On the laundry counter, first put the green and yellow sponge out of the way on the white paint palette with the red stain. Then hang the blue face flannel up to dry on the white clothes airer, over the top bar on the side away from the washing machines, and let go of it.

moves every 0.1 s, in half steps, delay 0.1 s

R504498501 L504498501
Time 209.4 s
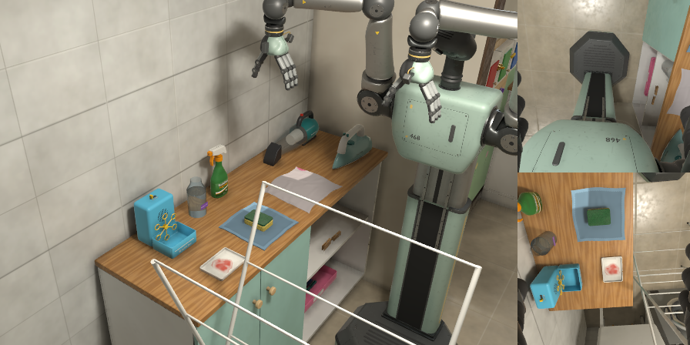C531 R515662672499600500581501441126t500425645i523574647m500574647r477574647e595601673 L612658605500600500419499559126t500576645i523426647m500426647r477426647e688601604

Ri500503499r500503499
Ri500511495r500511495 L504500501
Ri500517491r500517491
Ri500521487r500521487
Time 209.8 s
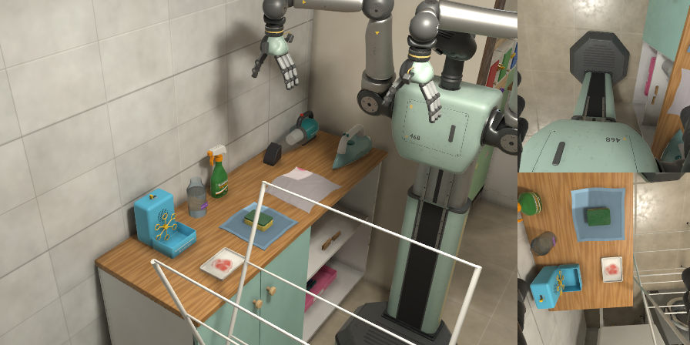C531 R515662672499600500581501441126t500425645i523580644m500574647r477580644e595601673 L612658605500600500419500559126t500576645i523426647m500426647r477426647e688601604

Ri500517489r500517489
Ri500511492r500511492
Ri500507494r500507494
hold
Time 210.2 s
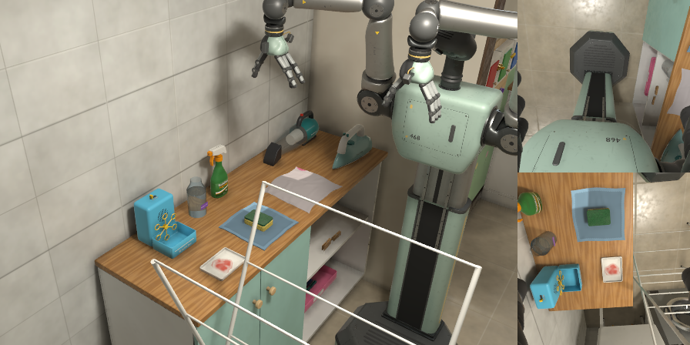C531 R515662672499600500581501441126t500424645i523599632m500574647r477599632e595601673 L612658604500600500419500559126t500576645i523426647m500426647r477426647e688601604

hold
hold
R502500501
R501502504502502499500
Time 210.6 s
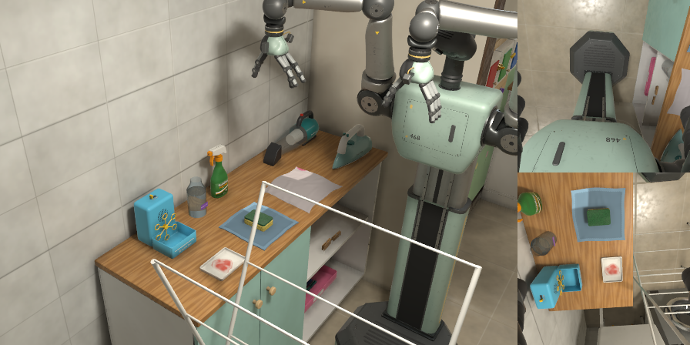C531 R515662672499600500581501441126t500424645i523602629m500574647r477602629e595601673 L612658605500600500419500559126t500576645i523426647m500426647r477426647e688601604

R501504504504502499500
R500508506504504499500
R496510509506504498500
R495512512506506498500
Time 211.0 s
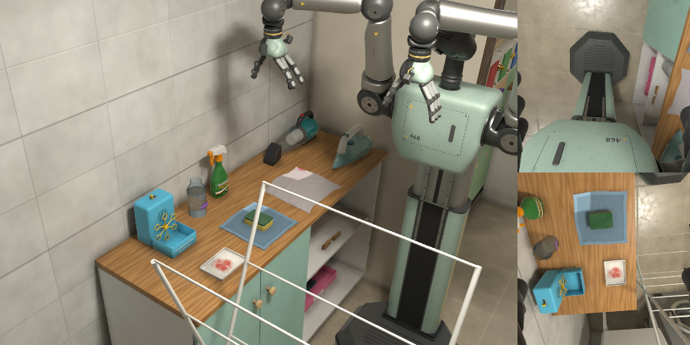C531 R514664673500600503579501439126t500424645i523602629m500574647r477602629e593602671 L612658605500600500419500559126t500576645i523426647m500426647r477426647e688601604

R495516512508506498500
R493518514509506495500
R492518517511508495500
R493522520512510497500
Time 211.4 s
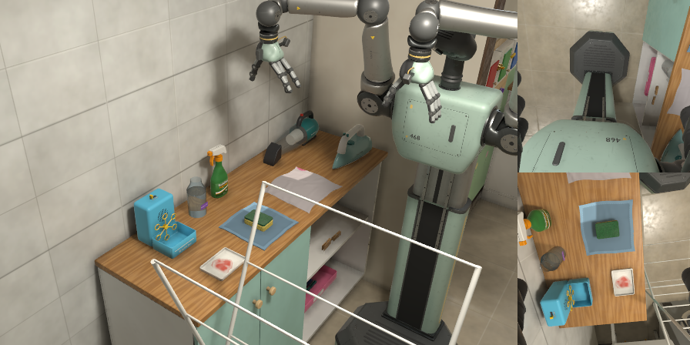C531 R511668676504600509576503436126t500424645i523602629m500574647r477602629e590604667 L612658604500600500419500559126t500576645i523426647m500426647r477426647e688601604

R494524522512510497500
R492524523514510496500
R491524527517510495500
R491524529517510495500
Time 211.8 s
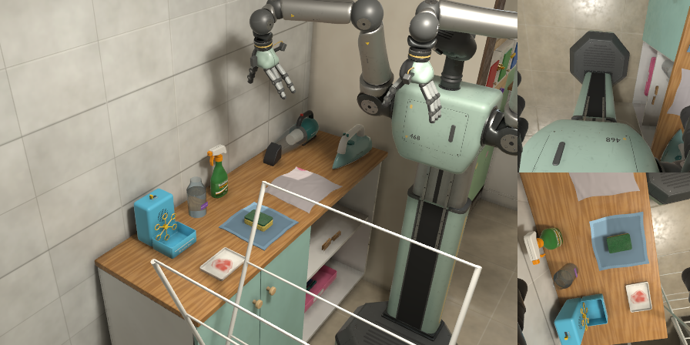C531 R509674681508598518571507430126t500424645i523602629m500574647r477602629e585607662 L612658605500600500419500559126t500576645i523426647m500426647r477426647e688601604

R492524531520512497500
R493524535522512496500
R493524537522512496500e462540456
R494522539524514496500e460544457
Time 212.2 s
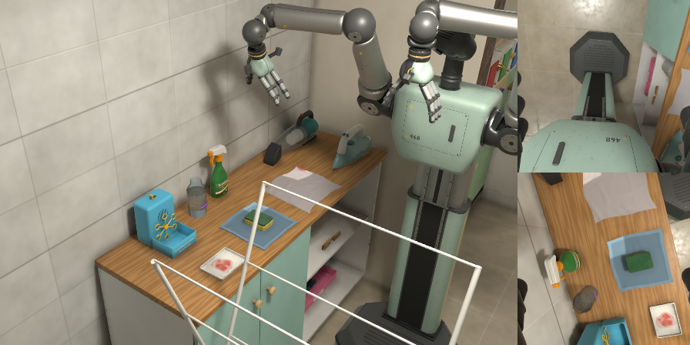C531 R506680689513594532565516426126t500424645i523602629m500574647r477602629e578613653 L612658604500600500419500559126t500576645i523426647m500426647r477426647e688601604

R495520543526514497500
R497518544526514497500
R499516544528512497500
R497510544531512498500
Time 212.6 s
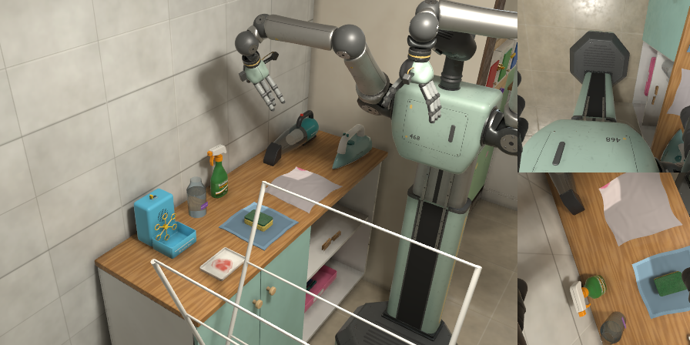C531 R504685700521584550557531424126t500424645i523602629m500574647r477602629e568625642 L612658605500600500419500559126t500576645i523426647m500426647r477426647e688601604

R499506544532512498500
R499502544532512498500
R499498544535510499500
R501492543537510498500
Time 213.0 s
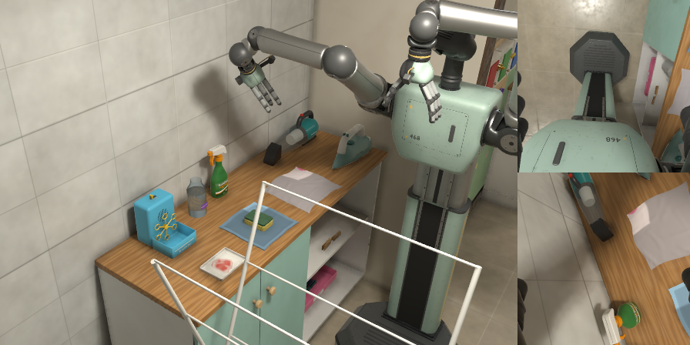C531 R503686708527572564552546428126t500424645i523602629m500574647r477602629e563635635 L612658604500600500419500559126t500576645i523426647m500426647r477426647e688601604

R502488539539510498500
R501482535539508500500
R502478531539506500500e472594474
R500474525541506499500
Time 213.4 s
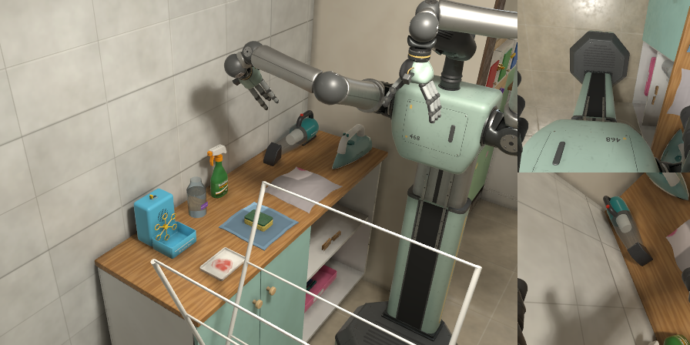C531 R503682717532550580547565440126t500424645i523602629m500574647r477602629e557653628 L612658604500600500419500559126t500576645i523426647m500426647r477426647e688601604

R498470517543504499500
R497466511544502501500
R497464503544500501500
R496462493546500500500
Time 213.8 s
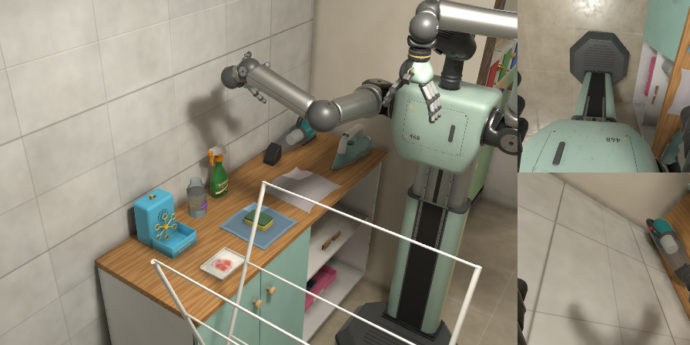C531 R501676720535522591546581463126t500424645i523602629m500574647r477602629e553674624 L612658604500600500419500559126t500576645i523426647m500426647r477426647e688601604

R494462485548500500500
R493456481549498499500
R497446480552500501500
R506426478559506503500
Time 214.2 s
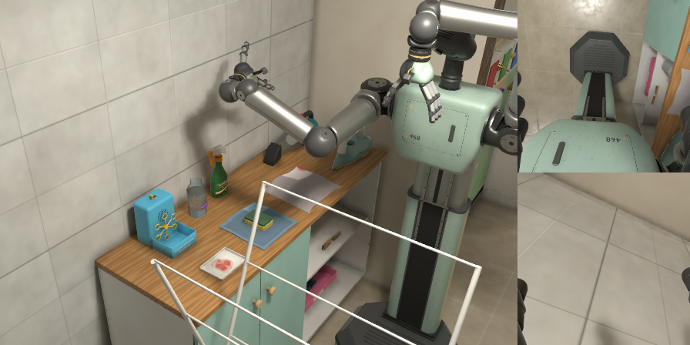C531 R499666717534489593546588494126t500424645i523602629m500574647r477602629e552697625 L612658604500600500419500559126t500576645i523426647m500426647r477426647e688601604

R522394473567514509500e476604564
R544366463573524516500e462588583
R565358448573532524500e452568600
R579372431568534530500e448550609
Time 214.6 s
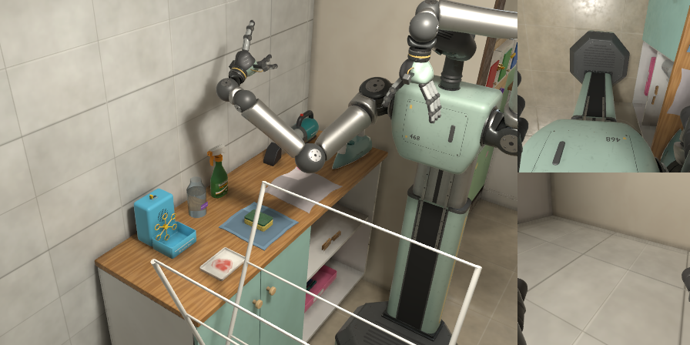C531 R505641709548450572540586532126t500424645i523602629m500574647r477602629e547718637 L612658605500600500419500559126t500576645i523426647m500426647r477426647e688601604

R585398415563532533500e449534613
R588426402561528535500e454522616
R583458393560524538500e459512618
R577488391557518537500e465504619
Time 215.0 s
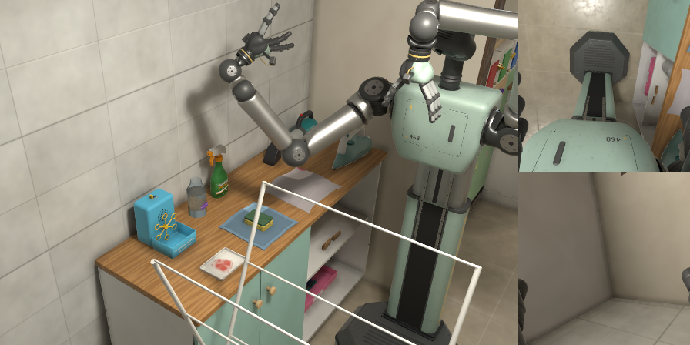C531 R523621689574441533530572562126t500424645i523602629m500574647r477602629e536726660 L612658605500600500419500559126t500576645i523426647m500426647r477426647e688601604

R569514395559512536500e470496620
R559534404559508534500e474484621
R547548419553504529500e477472616
R536554434550504524500e484462610
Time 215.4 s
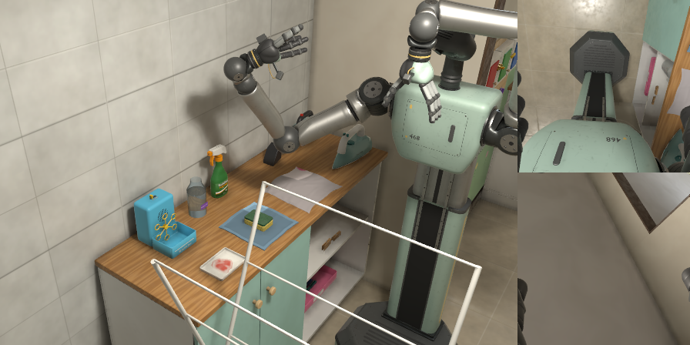C531 R536627665589454505519546587126t500424645i523602629m500574647r477602629e530725684 L612658605500600500419500559126t500576645i523426647m500426647r477426647e688601604

R525552452544506517500e485450605
R509538471533510514500e488436596
R494516487520516511500e488424586
R481496499509524510500e492418579
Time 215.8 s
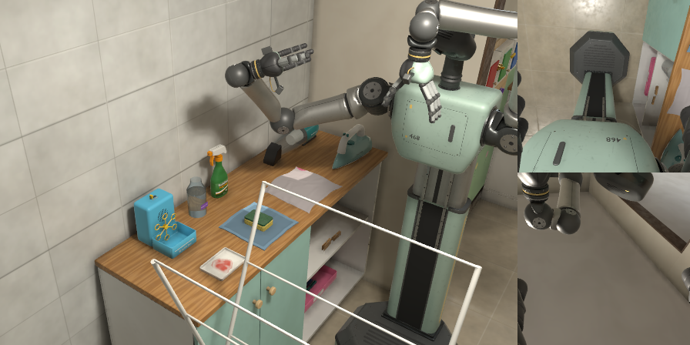C531 R539637655593465489520522596126t500424645i523602629m500574647r477602629e527717705 L612658605500600500419500559126t500576645i523426647m500426647r477426647e688601604

R472478510496532509500e496414571
R464466514487542514500e504412571
R459464511482552519500e513418571
R455480495486560524500e522426567
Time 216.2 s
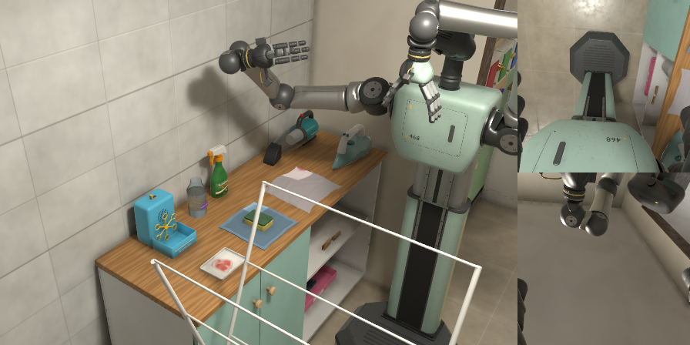C531 R531633656589472465542528586126t500424645i523602629m500574647r477602629e527699720 L612658605500600500419500559126t500576645i523426647m500426647r477426647e688601604

R449510470494566531500e524434560
R442554447509566535500e525448549
R440592437524558537500e526454543
R443618441534550536500
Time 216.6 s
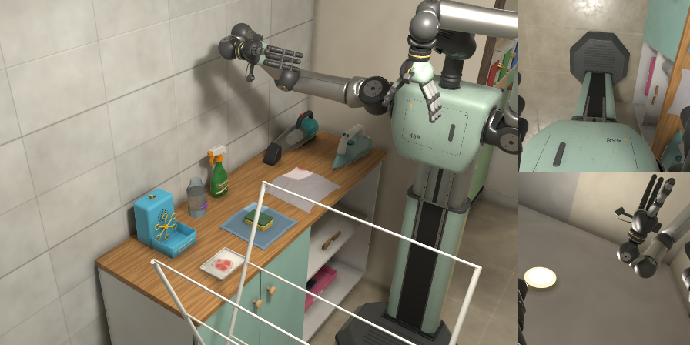C531 R518640648568492427569541559126t500424645i523602629m500574647r477602629e531685733 L612658605500600500419500559126t500576645i523426647m500426647r477426647e688601603

R448626454536542534500
R452634467540534533500
R457630487540526533500
R463630502542524532500e516478521
